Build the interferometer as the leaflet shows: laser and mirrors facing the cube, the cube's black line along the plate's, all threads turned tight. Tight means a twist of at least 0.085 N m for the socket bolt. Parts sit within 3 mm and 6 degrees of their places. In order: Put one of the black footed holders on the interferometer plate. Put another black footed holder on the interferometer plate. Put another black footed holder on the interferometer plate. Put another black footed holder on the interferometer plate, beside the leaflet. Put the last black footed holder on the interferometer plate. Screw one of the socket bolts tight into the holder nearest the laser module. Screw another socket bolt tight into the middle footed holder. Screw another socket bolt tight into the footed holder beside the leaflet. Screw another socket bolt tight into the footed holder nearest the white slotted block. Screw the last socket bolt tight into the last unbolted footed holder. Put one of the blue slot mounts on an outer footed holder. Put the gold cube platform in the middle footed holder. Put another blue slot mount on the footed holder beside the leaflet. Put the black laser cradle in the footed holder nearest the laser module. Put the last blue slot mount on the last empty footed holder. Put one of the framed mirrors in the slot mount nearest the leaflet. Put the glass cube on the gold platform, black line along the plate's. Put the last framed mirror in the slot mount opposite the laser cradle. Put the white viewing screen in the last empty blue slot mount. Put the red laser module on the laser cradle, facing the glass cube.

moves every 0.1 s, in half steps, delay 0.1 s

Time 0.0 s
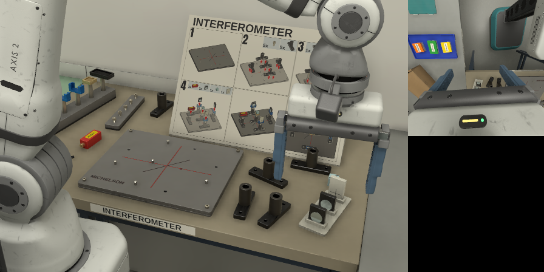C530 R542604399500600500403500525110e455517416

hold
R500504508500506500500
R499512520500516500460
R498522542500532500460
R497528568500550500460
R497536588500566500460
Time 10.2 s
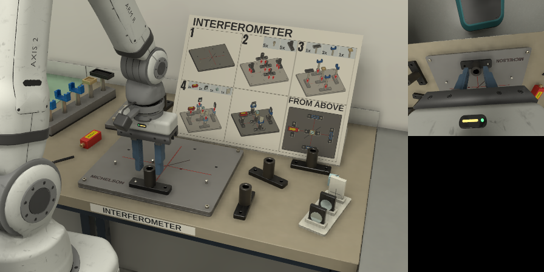C530 R475653479500600500405500532033e446519433

R529480493500526500504
R556488487500552500500
R581496482500574500500
R601502477499592501500
R610508472500600500500
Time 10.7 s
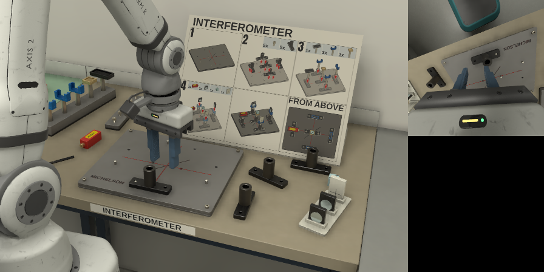C530 R485648477500600500420500560037e448518430

R613512472500604500500
R613514472499602499500
R607514474499598499500
R597514478499588499500
R571512483501566499500
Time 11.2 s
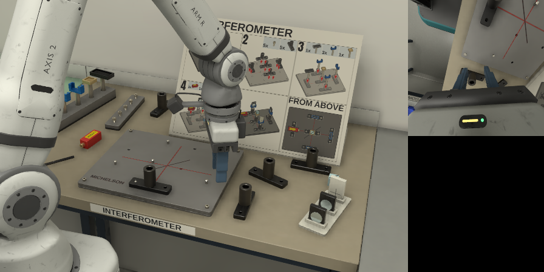C530 R513651471499600500496500600037e463523434

R546510490501542499500
R520506495499520499500
hold
hold
hold
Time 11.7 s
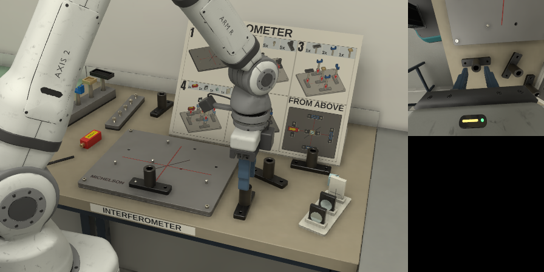C530 R523653468500600500530500595037e471526435

hold
R500506500
R499514501
R497528500
R499538499
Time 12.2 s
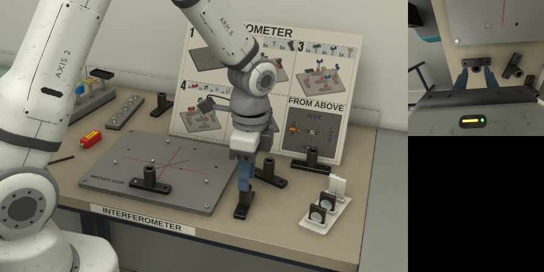C530 R523654468500600500530500596037e471527435

R500534500
R500520500
R500508500
hold
hold
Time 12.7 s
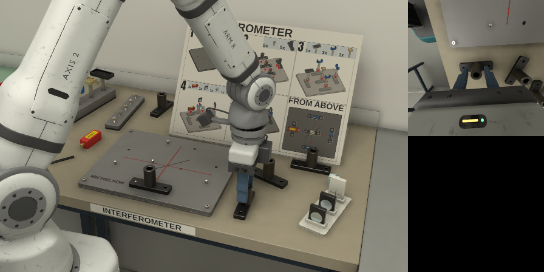C530 R523660468500600500530500596037e475529438

R500500500500500500477
hold
hold
hold
hold
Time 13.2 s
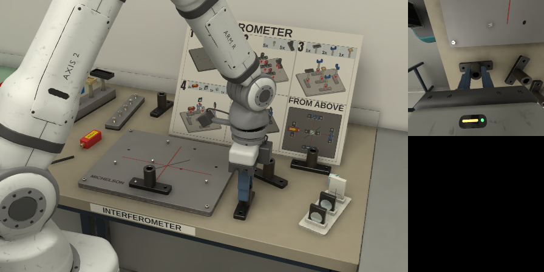C530 R523661468500600500530500596023e475529438

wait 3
R497482503500498500500
R491466505500492500500
R478458518500478500500
R462462530500460500500
R442468549500436500500
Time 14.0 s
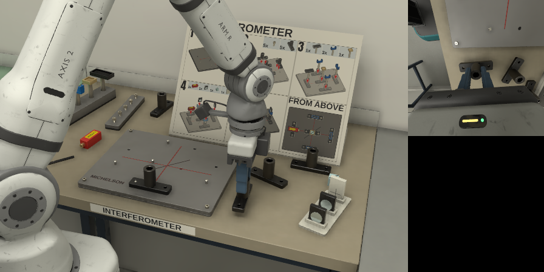C530 R521655470500600500523500597023e471527436

R424474559500418500500
R414486569500406500500
R411494572501404501500
R411502572501402501500
R412504570501404501500
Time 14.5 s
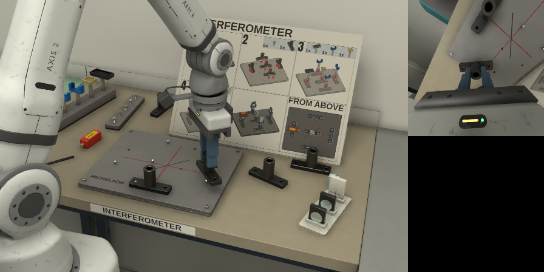C530 R503650484500600500455501589023e459523439

R418508565500412500500
R428512558500424500500
R449512542501444501500
R469510526501464501500
R487506512500482500500
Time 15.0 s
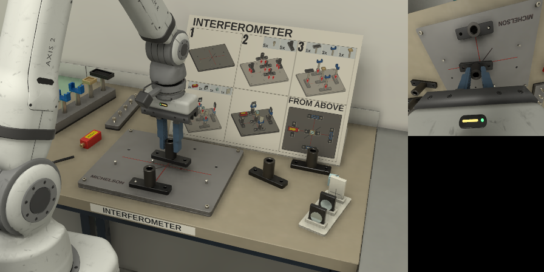C530 R484653499500600500408500539023e453524446

R496502504500494500500
hold
hold
hold
R500500500
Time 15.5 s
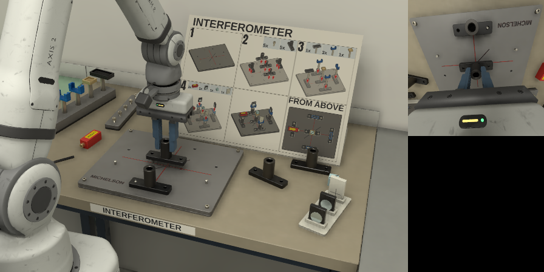C530 R482653500500600500405500532023e453525447

R503502500
R501506499
R500508500
R500510500
R500512500
R500514500
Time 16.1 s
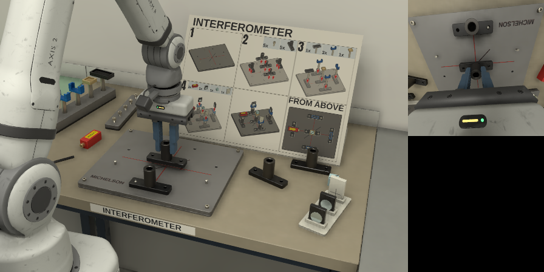C530 R482655500500600500405500532023e453525448

R499514499
hold
hold
hold
R501502499500500500511
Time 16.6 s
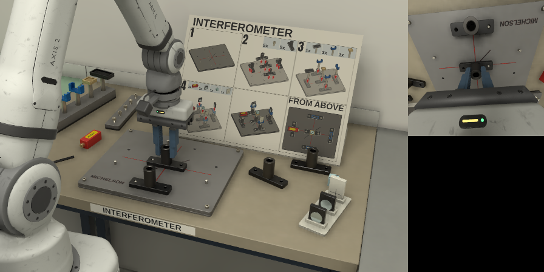C530 R482657500500600500405500532023e454526450

hold
hold
hold
R500496500
R500482500
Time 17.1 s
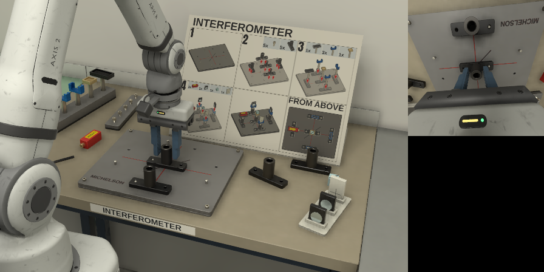C530 R482658500500600500405500532034e454526450

R500468500
R500460500
R501462499
R514470498500502500500
R531480496500506500504
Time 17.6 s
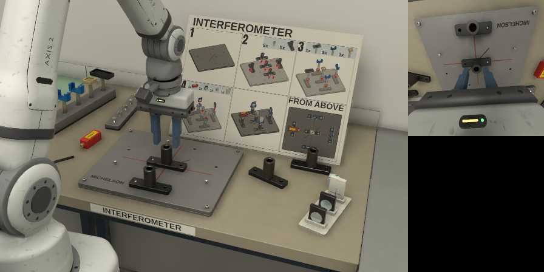C530 R483650500500600501405500532034e452524445

R563490491500512500500
R593496485499516501500
R617502482499520501500
R627506481500524500500
R631510480500526497500
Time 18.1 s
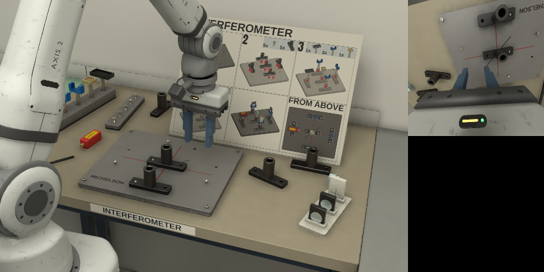C530 R503648497499600500410499544038e459525445

R631514480499524499500
R624516481499522499500
R610516483500520500500
R580512489501514499500
R550510492500510497500
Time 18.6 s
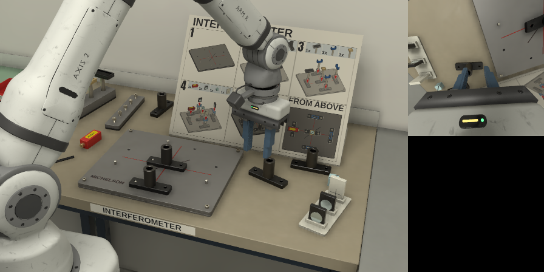C530 R533652493499600500420499560038e477534448

R524506497
hold
R500498500500500500500
hold
hold
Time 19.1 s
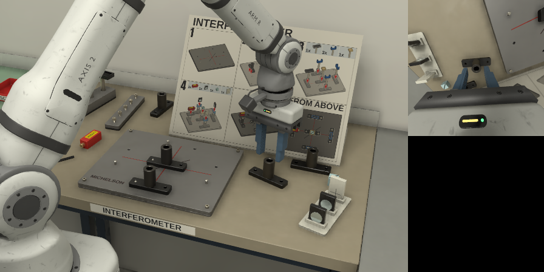C530 R538653493500600500422500563038e481536448

R500506500
R499514501
R499528501
R499538501
R500534500
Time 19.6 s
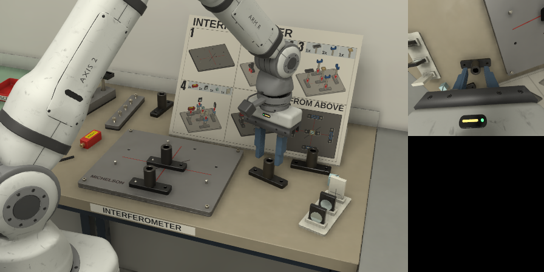C530 R538656493500600500422500563038e482537449

R500522500
hold
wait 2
R500500500500500500477
hold
hold
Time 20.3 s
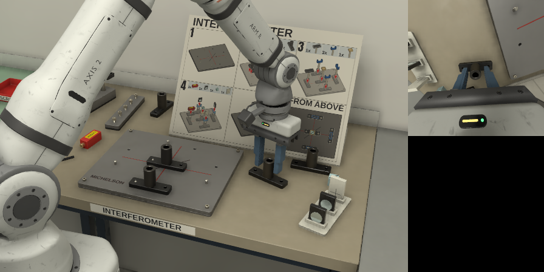C530 R538660493500600500422500563038e484540451

hold
hold
hold
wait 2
R499482499500502500500
R493466498500508500500
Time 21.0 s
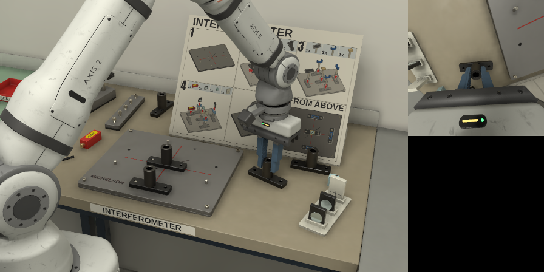C530 R538660493500600500422500563023e484540451

R475460499500528500490
R456468500500548500500
R441476501500568500500
R431482499500580500500
R425490499501586501500
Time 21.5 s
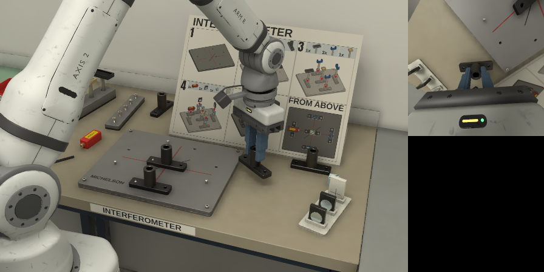C530 R528653493500600500451500587022e476534448

R424496500501586501500
R426502500501584501500
R431504499500578500500
R446504498500560500500
R466504499501542501500
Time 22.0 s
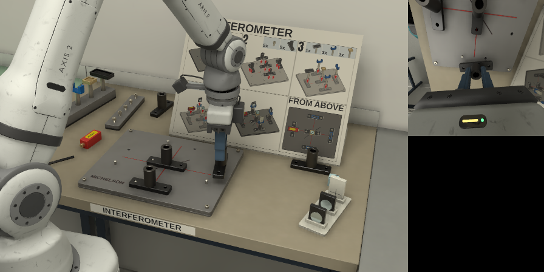C530 R510653492501600500519500598022e466528445

R486502499501522501500
R494502500
hold
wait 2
R500500500
R499502499
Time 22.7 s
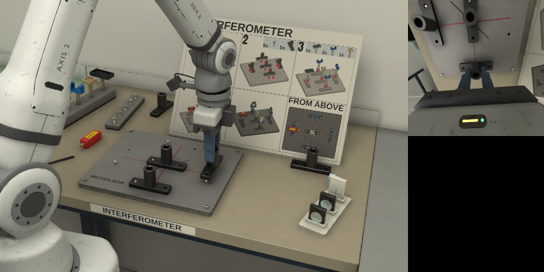C530 R507653492500600500532500595022e464527445

R499506499
R500508500
R500510500
R500510500
R499514499
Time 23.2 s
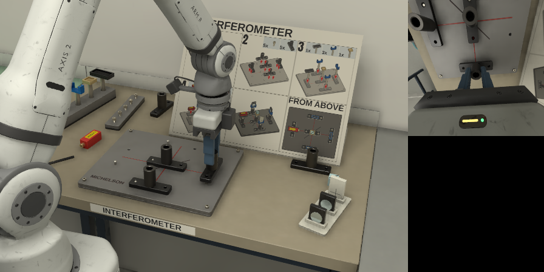C530 R507655492500600500532500595022e465528446

R500516500
hold
hold
hold
R499504499500500500511
hold
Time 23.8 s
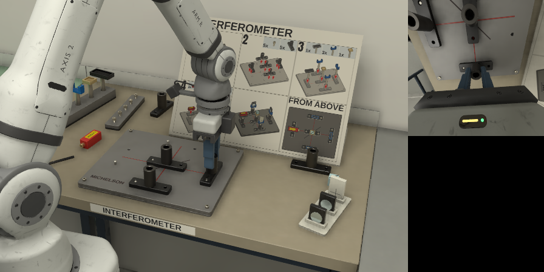C530 R507657492500600500532500595022e466529447

hold
hold
R500498500
hold
R501490501
R501474501
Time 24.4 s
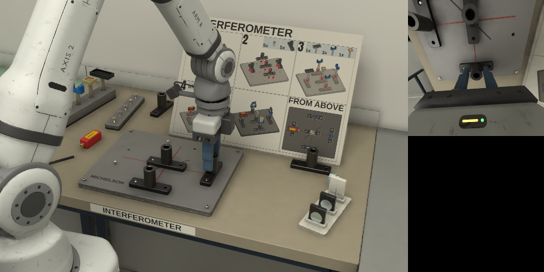C530 R507658492500600500532500595033e466529447

R500462500
R499460499
R506468500500494500500
R517478503500486500500
R539486507500470500504
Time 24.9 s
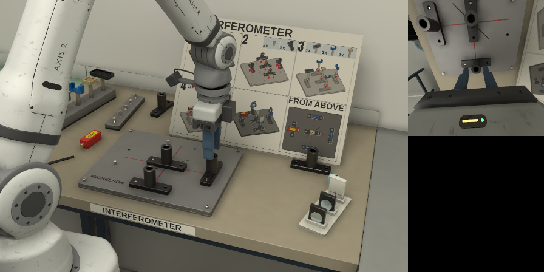C530 R507650492500600500531500595033e463526444

R563492512500452500500
R586500516500434500500
R601504518500422500500
R608506520499414499500
R611508520499412499500
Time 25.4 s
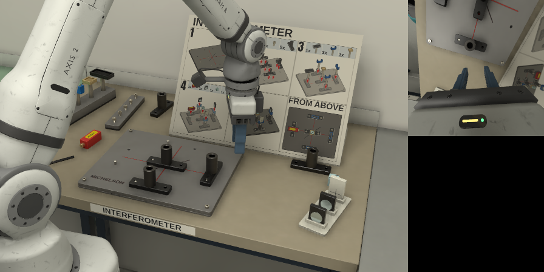C530 R524649495499600500487500599037e472531447

R610510521499412499500
R611512520500412500500
R604510518501416499500
R596510518501424499500
R576508514501438499500
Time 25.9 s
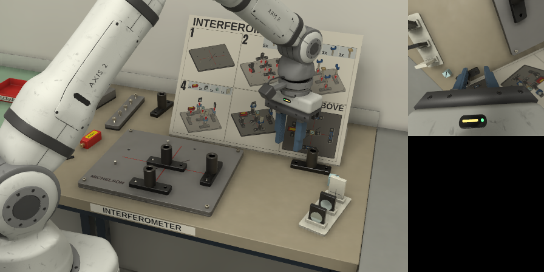C530 R551651501499600500422499563037e488544453

R553508511499456499500
R530506505500476497500
R510502502
R501500499500498500500
hold
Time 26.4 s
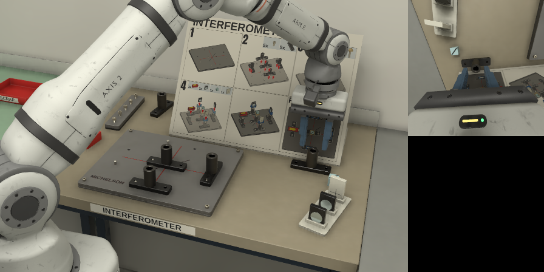C530 R563653503500600500406500534037e496553455

R500500500500500500500
hold
R500504500
R500512503
R500528503
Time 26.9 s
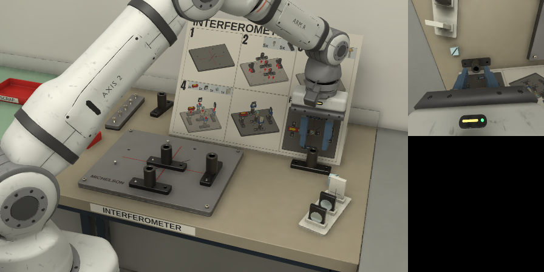C530 R563653503500600500406500533037e496553455

R500538500
R500534500
R500522500
R500510500
hold
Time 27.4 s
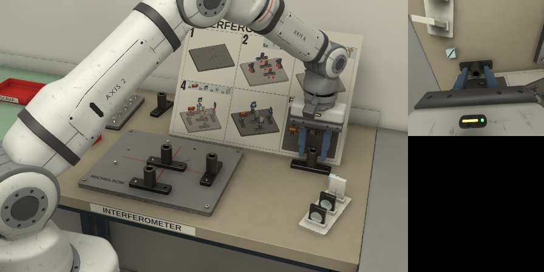C530 R563660504500600500406500533037e498556457

hold
R500498500500500500477
hold
hold
hold
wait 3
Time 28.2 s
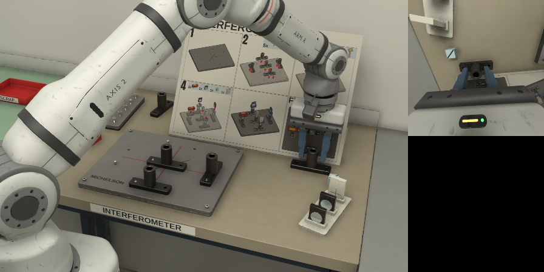C530 R563660504500600500406500533032e498556457

hold
hold
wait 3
R496482501
R489466502
R467460509
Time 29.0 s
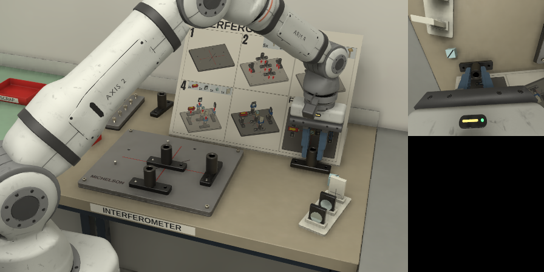C530 R563658504500600500406500533023e498556457

R440470515
R410478523
R388482530
R374488532
R371492532
